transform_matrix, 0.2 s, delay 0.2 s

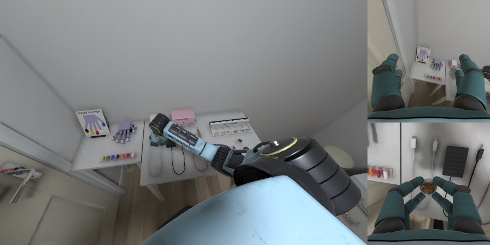R 507 -122 920, 25 5 -97, -29 -95 -12, 16, tips 19 -17 131, 19 15 131, -19 14 131, -19 -15 131. L 437 318 1330, 88 -31 -37, -27 -95 14, 112, tips 19 66 131, 19 -66 131, -19 -66 131, -19 66 131. Base. Head -33 50. Camera 119 -40 1535, 54 -35 -77, -54 -84 0
right matrix: 0.925 -0.288 0.247 0.507 -0.309 -0.950 0.051 -0.122 0.220 -0.123 -0.968 0.920; gripper: 0.016; thumb: 0.019 -0.017 0.131; index: 0.019 0.015 0.131; middle: -0.019 0.014 0.131; ring: -0.019 -0.015 0.131
left matrix: 0.393 -0.275 0.878 0.437 0.026 -0.951 -0.309 0.318 0.919 0.144 -0.366 1.330; gripper: 0.112; thumb: 0.019 0.066 0.131; index: 0.019 -0.066 0.131; middle: -0.019 -0.066 0.131; ring: -0.019 0.066 0.131
base: 0.000 0.000 0.000
head: -0.568 0.870

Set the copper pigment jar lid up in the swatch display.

right matrix: 0.908 -0.228 0.351 0.473 -0.225 -0.973 -0.052 -0.281 0.354 -0.031 -0.935 0.924; gripper: 0.012; thumb: 0.019 -0.015 0.131; index: 0.019 0.012 0.131; middle: -0.019 0.011 0.130; ring: -0.019 -0.011 0.130
left matrix: 0.392 -0.275 0.878 0.437 0.025 -0.951 -0.309 0.318 0.920 0.142 -0.366 1.331
